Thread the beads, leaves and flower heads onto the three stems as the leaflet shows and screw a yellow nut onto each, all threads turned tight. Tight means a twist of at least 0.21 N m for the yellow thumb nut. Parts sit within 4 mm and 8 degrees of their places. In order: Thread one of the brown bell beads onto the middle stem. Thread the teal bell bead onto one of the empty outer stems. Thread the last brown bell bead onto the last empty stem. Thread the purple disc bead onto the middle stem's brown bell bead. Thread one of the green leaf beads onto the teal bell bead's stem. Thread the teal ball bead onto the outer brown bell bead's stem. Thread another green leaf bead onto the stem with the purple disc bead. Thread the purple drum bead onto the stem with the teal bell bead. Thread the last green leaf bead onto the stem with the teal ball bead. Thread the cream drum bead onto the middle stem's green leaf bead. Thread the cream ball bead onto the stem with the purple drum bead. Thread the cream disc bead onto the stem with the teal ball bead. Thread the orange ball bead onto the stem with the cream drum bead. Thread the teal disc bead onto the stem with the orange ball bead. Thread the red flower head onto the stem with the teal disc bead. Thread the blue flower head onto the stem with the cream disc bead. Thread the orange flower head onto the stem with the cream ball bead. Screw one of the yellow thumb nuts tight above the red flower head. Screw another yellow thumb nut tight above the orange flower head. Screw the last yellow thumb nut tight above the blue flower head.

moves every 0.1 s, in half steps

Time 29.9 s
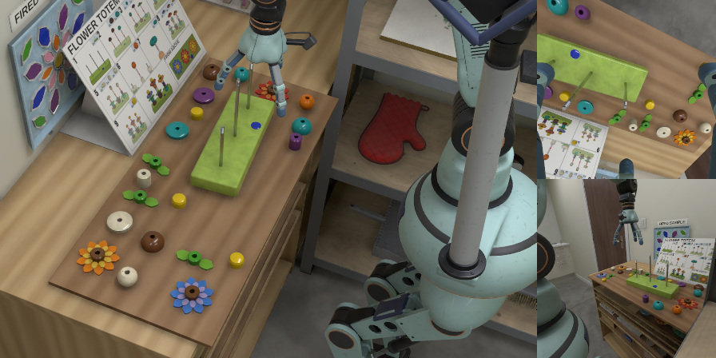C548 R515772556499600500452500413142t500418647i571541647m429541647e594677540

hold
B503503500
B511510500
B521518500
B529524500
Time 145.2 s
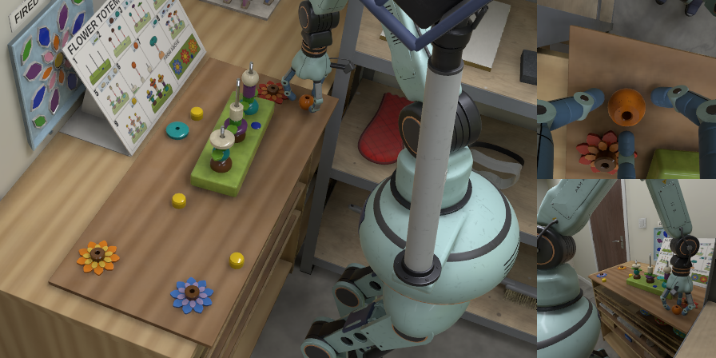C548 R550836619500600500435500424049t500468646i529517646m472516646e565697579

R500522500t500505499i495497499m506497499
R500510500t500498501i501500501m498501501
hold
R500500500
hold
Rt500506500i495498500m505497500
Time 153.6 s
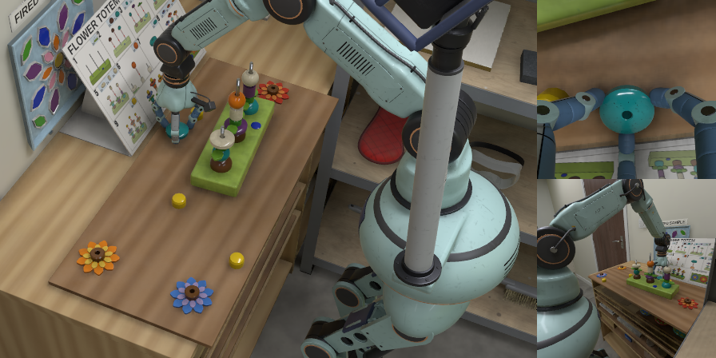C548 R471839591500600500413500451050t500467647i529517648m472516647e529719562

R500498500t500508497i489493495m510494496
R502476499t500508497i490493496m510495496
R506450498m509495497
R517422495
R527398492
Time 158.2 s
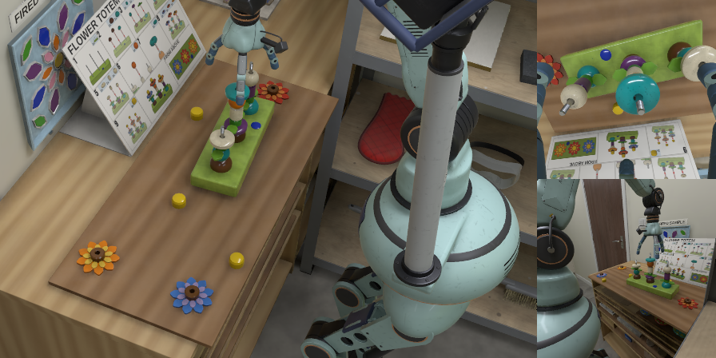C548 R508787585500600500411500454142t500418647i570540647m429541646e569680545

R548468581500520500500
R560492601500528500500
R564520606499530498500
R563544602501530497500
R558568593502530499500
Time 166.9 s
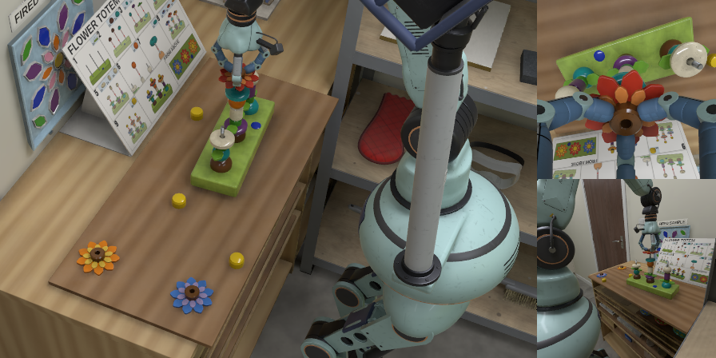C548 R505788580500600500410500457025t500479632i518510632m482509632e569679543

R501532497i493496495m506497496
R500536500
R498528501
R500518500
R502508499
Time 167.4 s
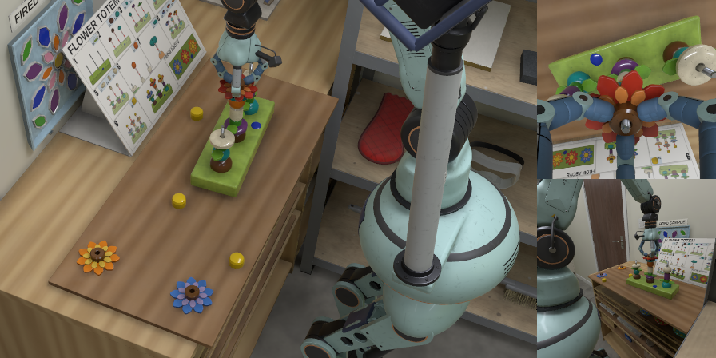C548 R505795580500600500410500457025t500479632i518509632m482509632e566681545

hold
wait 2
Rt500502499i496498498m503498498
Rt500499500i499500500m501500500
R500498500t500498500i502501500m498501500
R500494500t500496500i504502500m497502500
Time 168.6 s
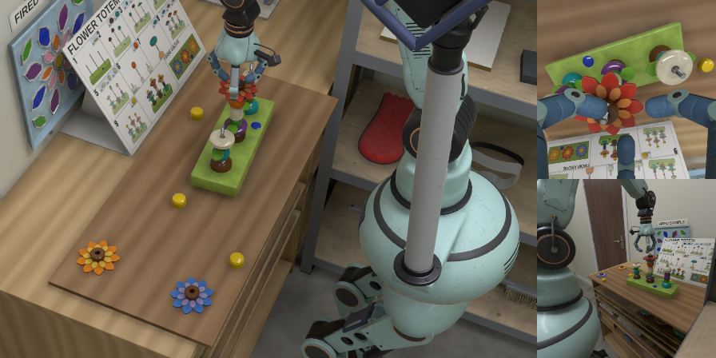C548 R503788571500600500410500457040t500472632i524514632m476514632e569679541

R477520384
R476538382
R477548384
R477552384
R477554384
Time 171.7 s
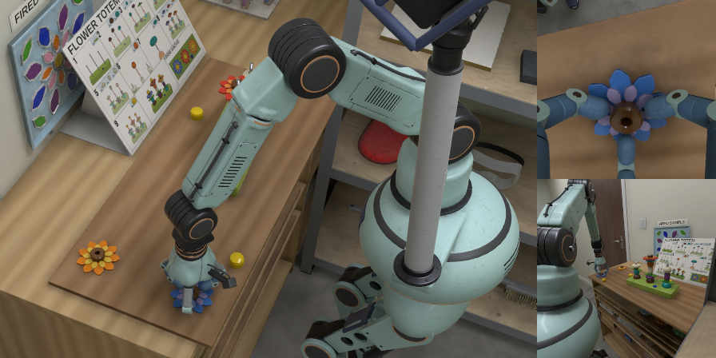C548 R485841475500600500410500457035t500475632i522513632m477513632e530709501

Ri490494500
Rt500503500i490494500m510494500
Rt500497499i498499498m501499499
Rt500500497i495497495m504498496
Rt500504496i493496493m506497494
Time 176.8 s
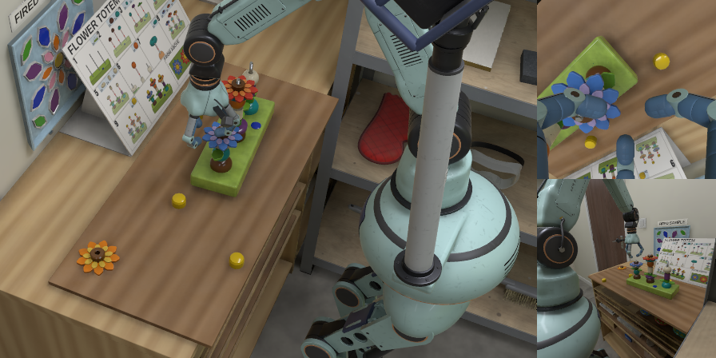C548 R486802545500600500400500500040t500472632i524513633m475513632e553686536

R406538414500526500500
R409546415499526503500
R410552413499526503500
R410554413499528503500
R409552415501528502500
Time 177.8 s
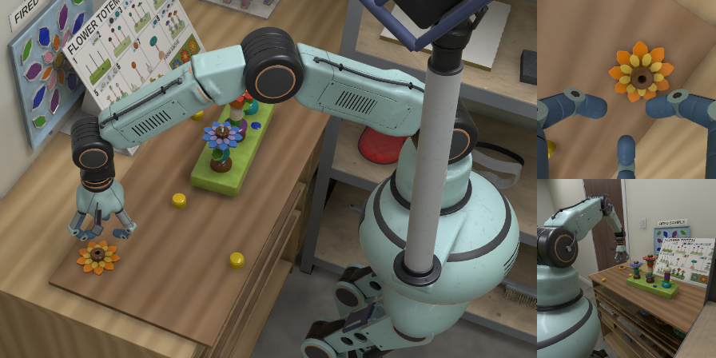C548 R439826500501600501410501544040t500472632i524514633m475514632e516728514

R475516479
hold
hold
hold
R499518498
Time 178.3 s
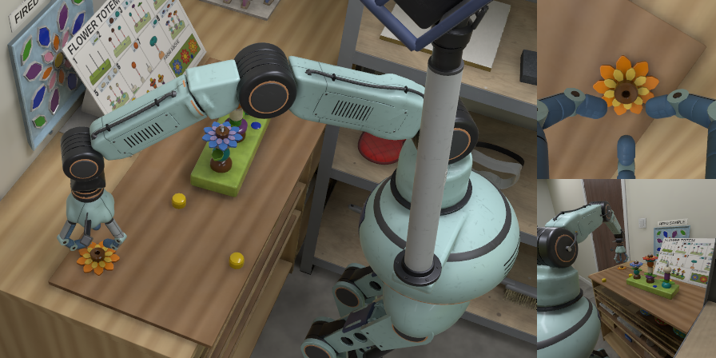C548 R436828497500600500410500545040t500472632i524514633m475514632e514732513

R499538498
R502548499
R500550500
R500538500
R500524500
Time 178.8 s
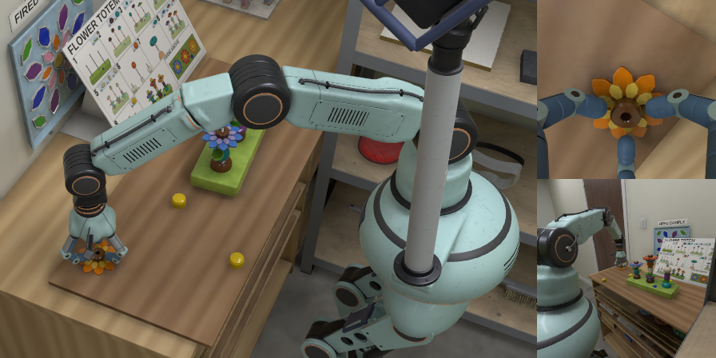C548 R436839497500600500410500544040t500472632i524514633m475514632e512739512

R500510500
hold
hold
hold
Rt500512500i490494500m510495500
hold
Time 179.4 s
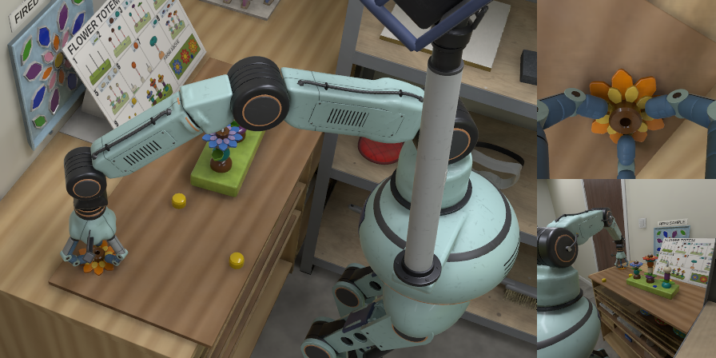C548 R436841497500600500410500544036t500474632i523513633m477513632e512740512

Rt500511500i489494500m510494500
Rt500497500i499499499m500500499
Rt500498498i496498496m503498497
Rt500501496i493496494m506496495
Rt500504496i492496494m508496495
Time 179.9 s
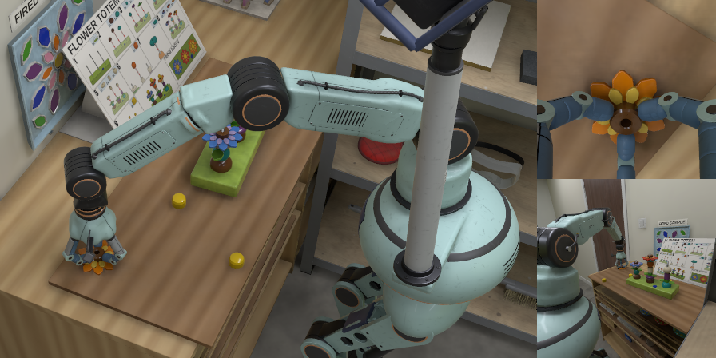C548 R436841497500600500410500544026t500478632i518510632m481510632e512740512

R500500500t500504498i493496496m507497496
R504486505
R510462514
R525436534
R544420560500502500500
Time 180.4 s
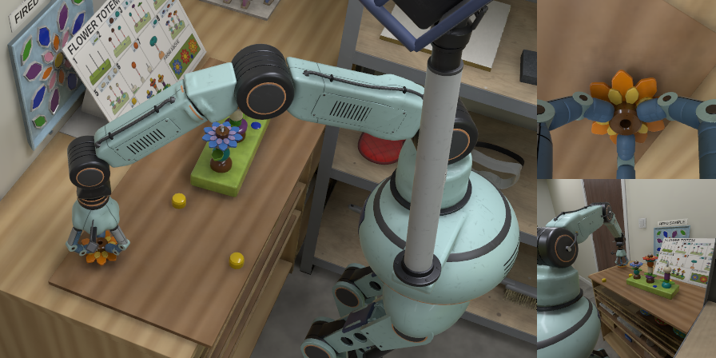C548 R439833501500600500410500545025t500479632i517509632m482510632e515731515

R557412577
R564416585500502500500
R566418591
R568420592499502498500
R568422592
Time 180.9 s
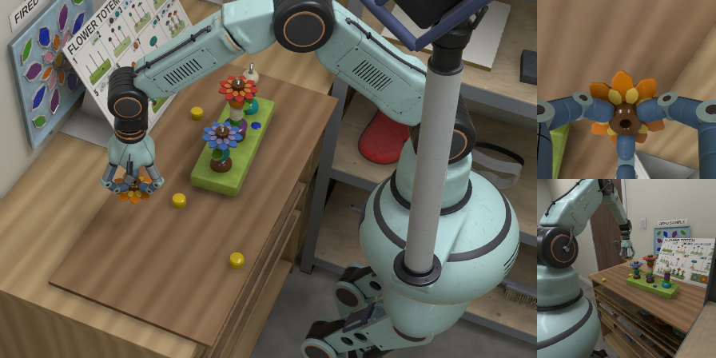C548 R455811524498600499411499546025t500479632i517509632m482510632e531704528

R568422592501502497500
R568424592
R569426594501502497500
R572430597
R573438601501502497500
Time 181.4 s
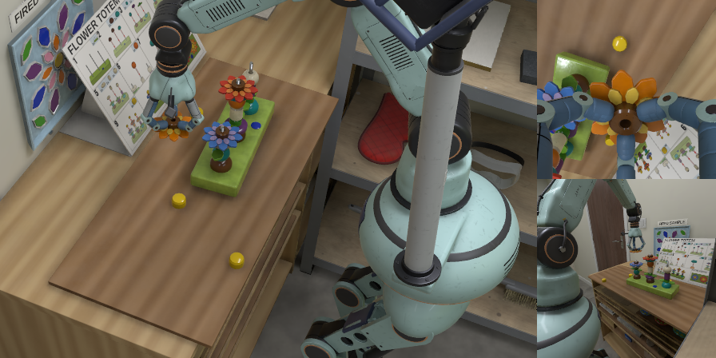C548 R474791549499600500412499548025t500479632i517509632m482510632e550688538

R576446602501502497500
R577454606499504498500
R577466608
R580478611i494496496m506496496
R580492611501502497500
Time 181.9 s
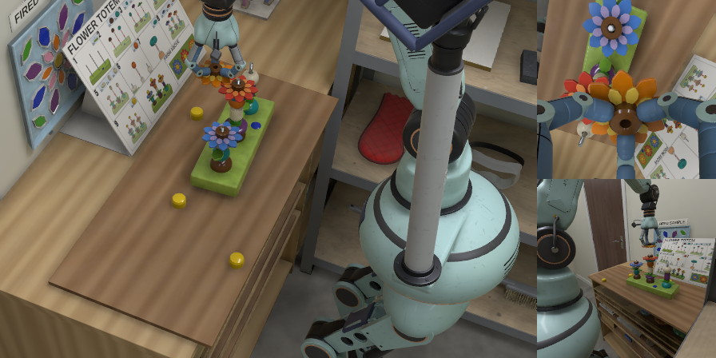C548 R495780578499600499413500549025t500479632i517509632m482510632e565681544

R580504611
R573520601
R561536584
R543546558
R522552531
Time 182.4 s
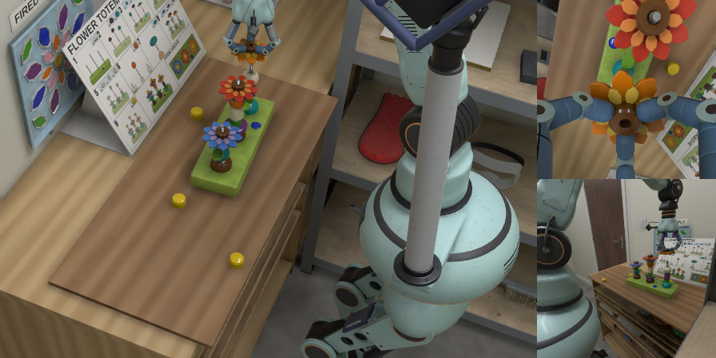C548 R512787602499600499413500550025t500478632i517509632m482509631e568682552

R507542510
R501518504
hold
hold
hold
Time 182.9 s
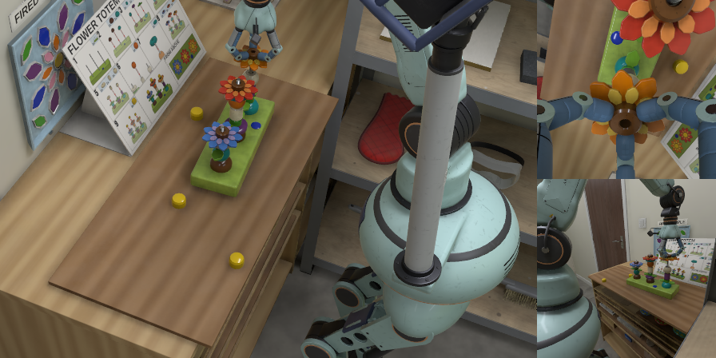C548 R513792604500600500413500550025t500478632i517509632m482509631e566683554

R498508501
R498516501
R498520501
R498522501
R499530498
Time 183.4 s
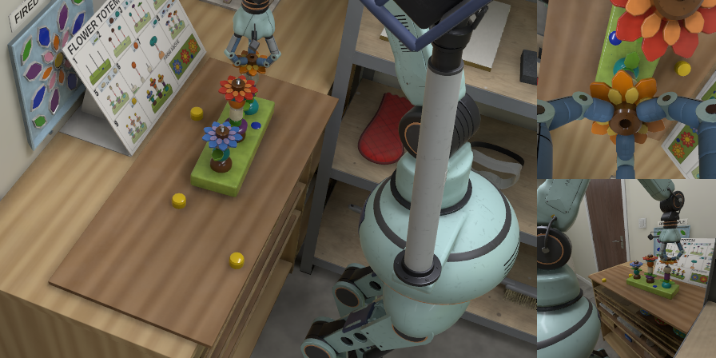C548 R513797604500600500413500550025t500478632i517509632m482509631e564685555

R500536500
R500530500
R500520500
Rt500504498i495496497m506496497
hold
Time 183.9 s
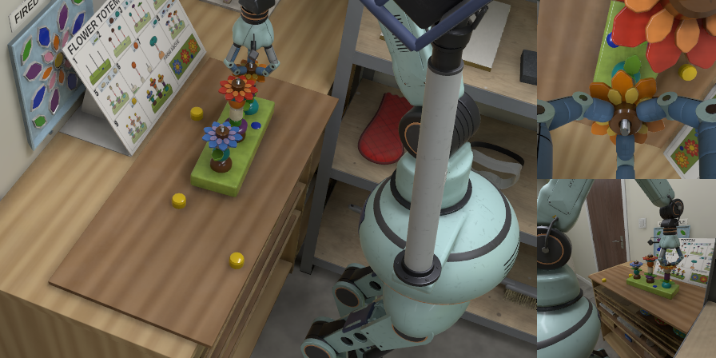C548 R513803604500600500413500550025t500479632i518509632m482509631e562687557

hold
Rt500503499i496497498m504497498
Rt500501499i498499499m501499499
R500498500t500499500i501501500m499501500
R500496500t500497500i503502500m497502500
R500488500t500495501i504502500m496502500
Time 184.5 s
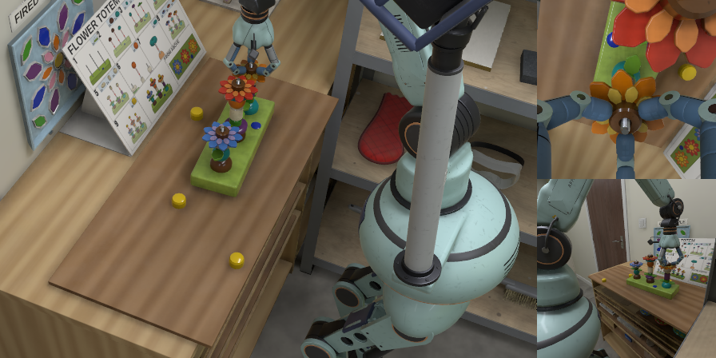C548 R513802604500600500413500550030t500476632i520510632m480511632e562686557

R500480500t500495500i505504500m496503500
R500474500t500497500
R500474500t500499500
R500484500
hold
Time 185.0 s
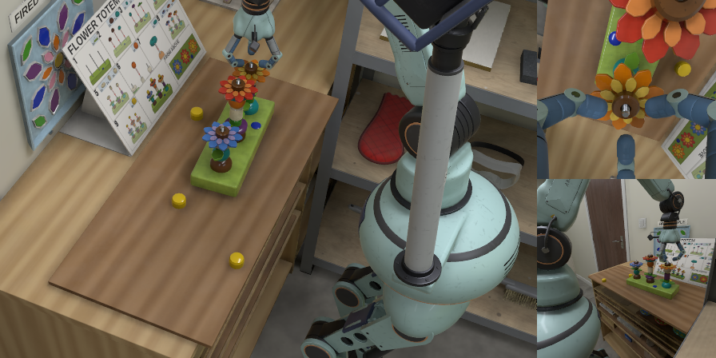C548 R513797604500600500413500550039t500472632i524513633m476513632e564685555

hold
Rm500501501
Rt500494506i505504506m494504506
Rt500479514i520512514m480512514
Rt500459515i532519515m468518515
Rt500456507i536521508m464521508
Rt500470501
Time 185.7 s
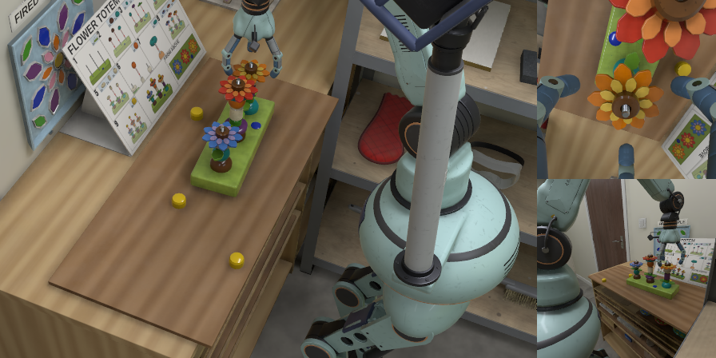C548 R513797604500600500413500550112t500434649i554532649m446531649e564685555

Rt500484498i517509498m483510498
hold
hold
R500472500t500505500i495498500m505497500
R498444494t500513500i489494500m511494500
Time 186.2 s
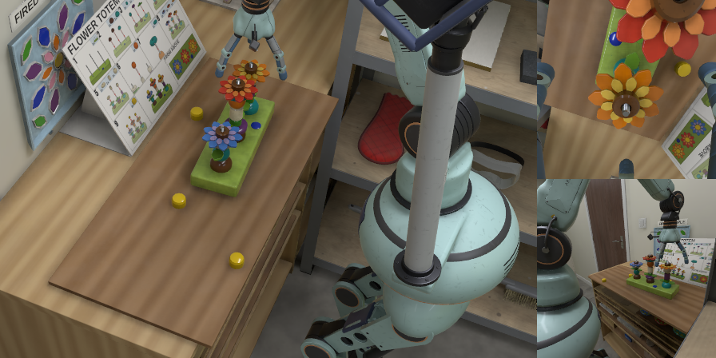C548 R513795604500600500413500550142t500419647i570540647m430540647e565684554

R500432479500498500500
R498432461500496500500t500509499i492495499m509495499
R496444434500488500500t500506499i491495499m509495499
R495458409500482500500t500505500i491495500m510494500
R492474387500476500500t500506500i490494500m511494500
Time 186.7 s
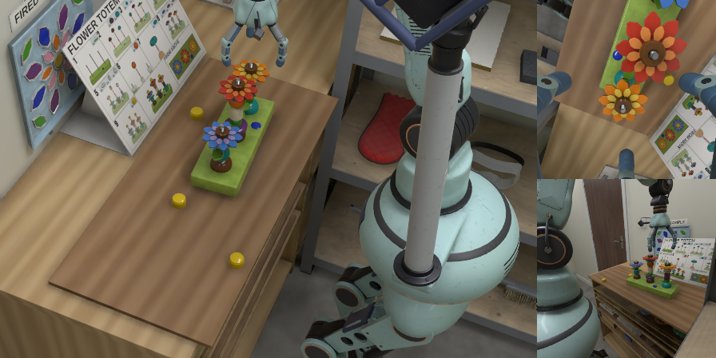C548 R512779590499600501410499543110t500435647i554531647m447531646e574677543

R492488373498470501500t500507500i489494500m511494500
R491502369497468499500t500508500i490494500m511494500
R490514367497468499500t500508500i490494500m510494500
R491530371497468499500t500508500i490494500m510494500
R493544375498468501500t500508500i490494500m510494500
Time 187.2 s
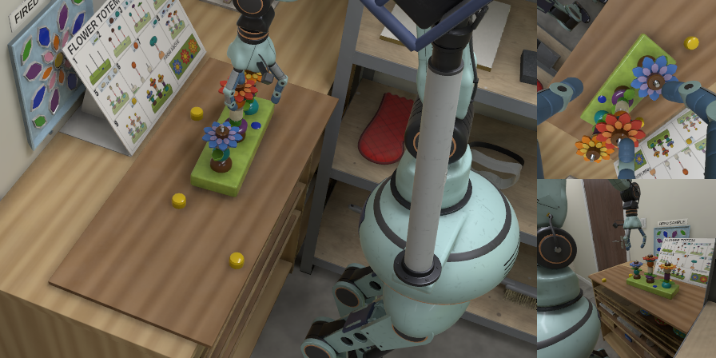C548 R510780555500600501401500515079t500447647i539522647m462522646e582674534

R494560387498468501500t500508500i489494500m510494500
R494574393498468501500t500512500i490494500m509494500
R494584399496470501500t500512500i495497500m504497500
R494590399496468499500t500512500i496498500m504498500
R494594399498468501500t500505500m501500500
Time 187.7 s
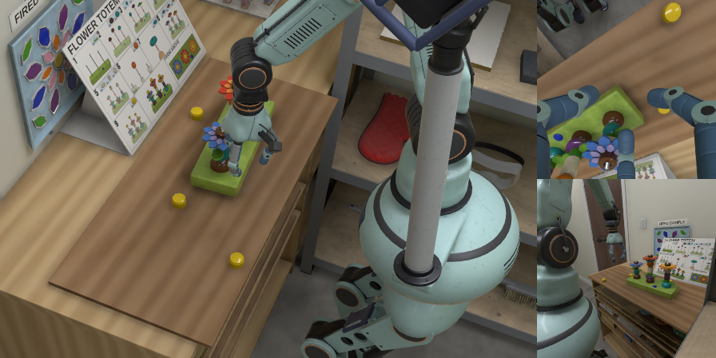C548 R509800525500600501401500485050t500463647i527516647m473515647e570677530

R492592400498470501500t500506498i489494496m511494496
R494590399498474501500t500505500i499500500m501500500
R494584408498480501500t500508498i491495497m508495497
R496570426498486501500t500516495i483490492m517490492
R498550446t500500501i504502501m496502501
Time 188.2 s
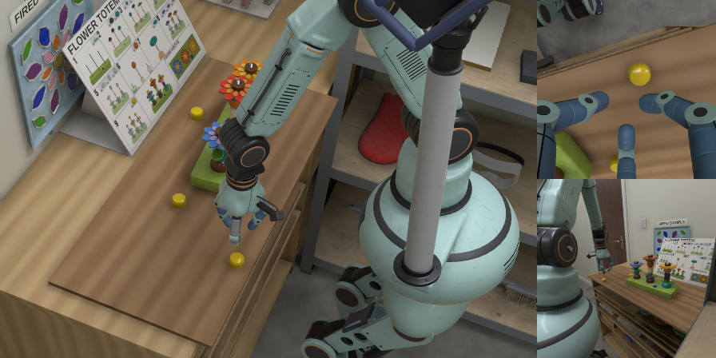C548 R507823501500600501406501465026t500475644i516509643m484510643e550687518

R499526471m491505504
R500510492
hold
hold
R500520500
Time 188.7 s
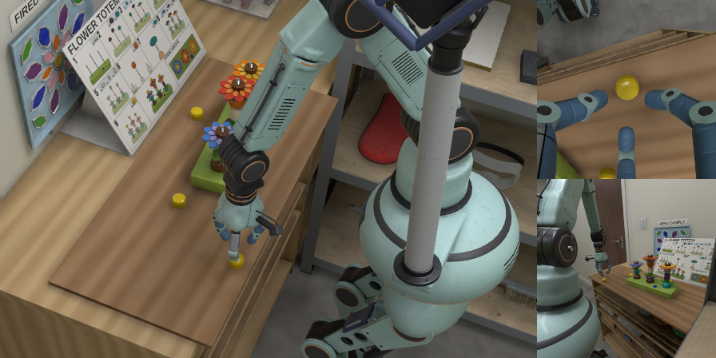C548 R507826497500600500407500464042t500471647i525515646m475514647e547689516

R499538498498500501500
R499548498
R500548500
R500536500
R500522500
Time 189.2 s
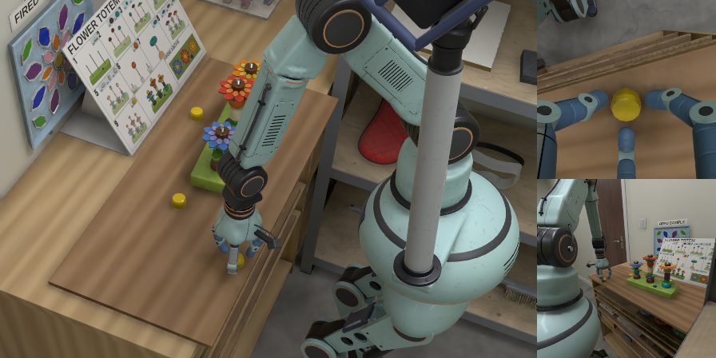C548 R507837497500600500407500464042t500470647i525515646m475514647e539696514

R500510500
hold
hold
hold
Rt500513500i490494501m511494500
hold
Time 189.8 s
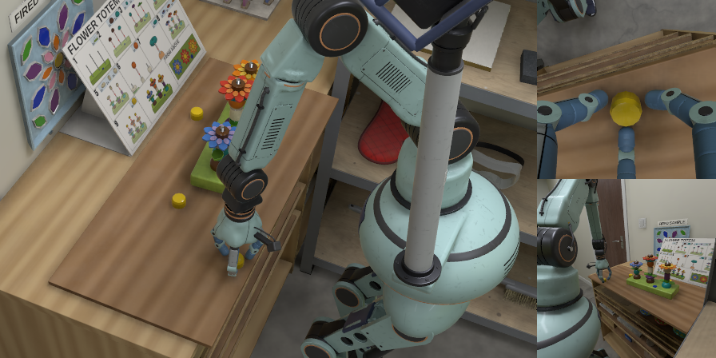C548 R507839497500600500407499464038t500473647i524514647m476514647e538697513

Rt500513500i489494500m511493500
Rt500501498i497498498m502499498
Rt500504496i493496495m507496495
Rt500508494i489493492m511494492
R500486506500498500500m511494494
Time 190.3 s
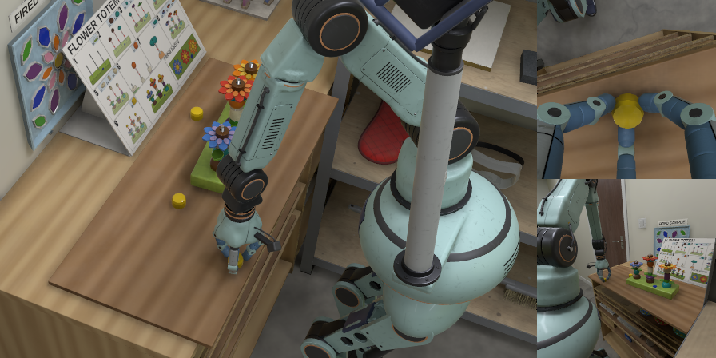C548 R507839497500600500407500464026t500479646i519511646m482510646e538697513

R499460517i490494495
R500436542500486500500t500508497m509495496
R501418571500464500500
R498410595500442500500
R499412605500422500500
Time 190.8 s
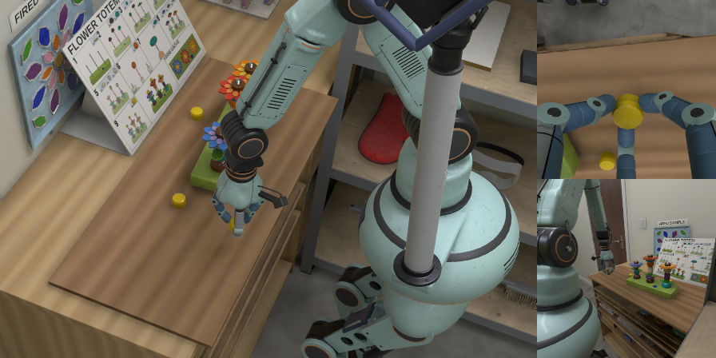C548 R507821511499600499419499442026t500479646i519511646m482510646e552685524

R498414609502410499500
R497416612502406499500
R498418614502406499500
R498420614502406499500
R498424616502406499500
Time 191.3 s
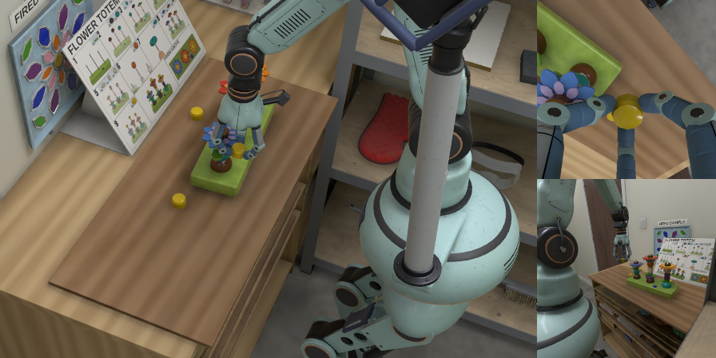C548 R506798542499600499492499400026t500479646i519511646m482510646e570677534

R497428618502406499500
R498438622502410499500
R499450624502418499500
R498466609502438499500
R497484587502464499500
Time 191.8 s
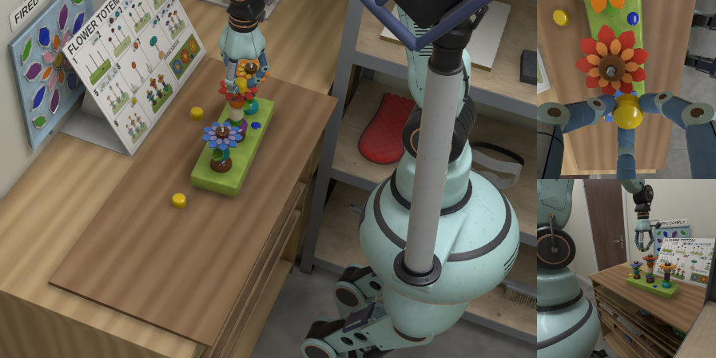C548 R506783573500600499563499422026t500479646i519511646m482510646e573677540

R498496555502484499500
R499500523
Ri491493496
R500500500503500501500
hold
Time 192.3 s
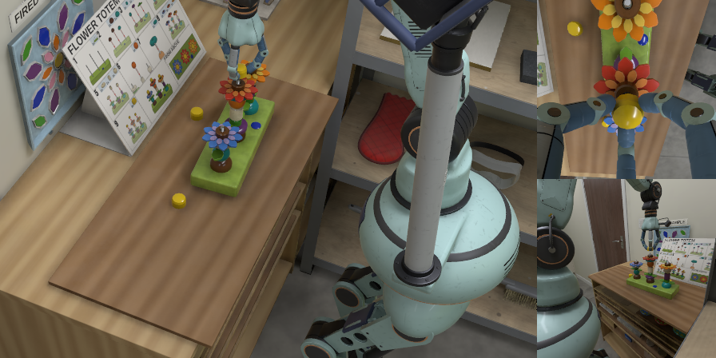C548 R505782580500600499568500427026t500479646i519511646m482510646e571678542

hold
R497506499t500509496i489493495m511495495
R497510497t500510496
R499514498i488492494
R500516500m511494495
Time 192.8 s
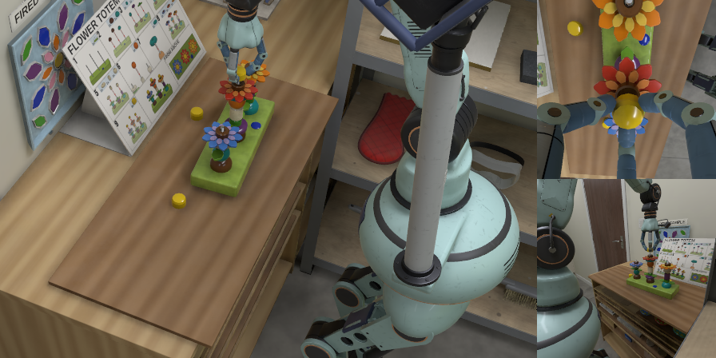C548 R505784580499600500569500427025t500480646i519511646m483510646e570678543

R500516500
R500514500500508500500
R500508500502550499500
R502502499502594499500
R501500497500614500500
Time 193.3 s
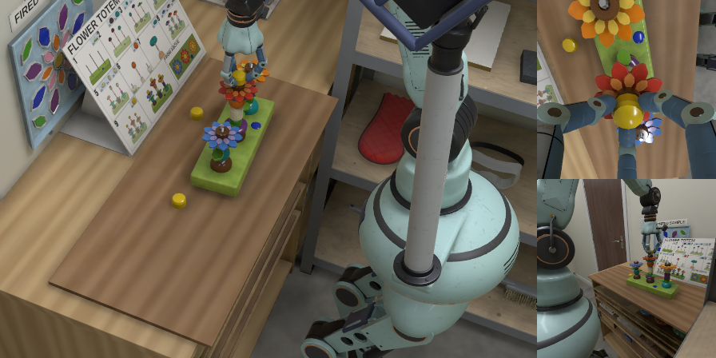C548 R505787580500600501538501408025t500480646i520510646m483510646e569679543

R501500497497620499500
R501500497499620498500
R499500498500620500500
R499500498500620500500
R499500498500618500500i487494495m509493495
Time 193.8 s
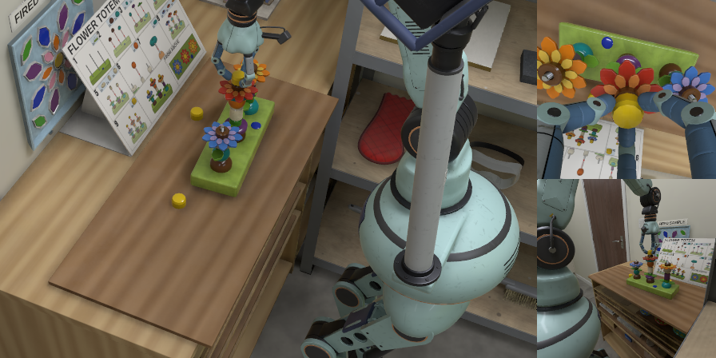C548 R505787580500600501433500426025t500479646i520510646m483510646e569679543

R499500496500618500500
R499500496498618501500
R499500496498620501500
R497500499500620500500
R497500499500618500500
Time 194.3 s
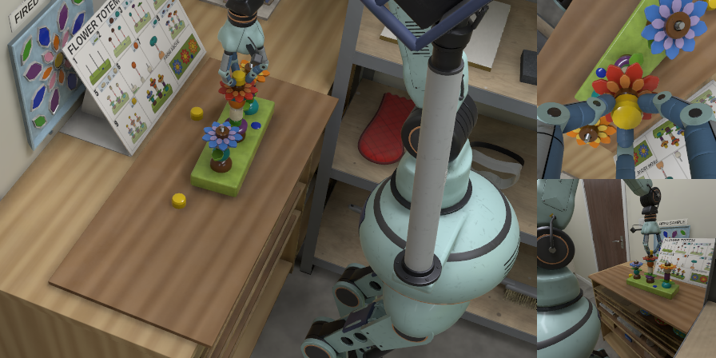C548 R505787580500600500404500528025t500479646i518510646m482509646e569679543

R497500499500618500500i490493495m512494495
R497500499500620500500
R497500499502620499500
R497500499502618499500
R497500499503618501500
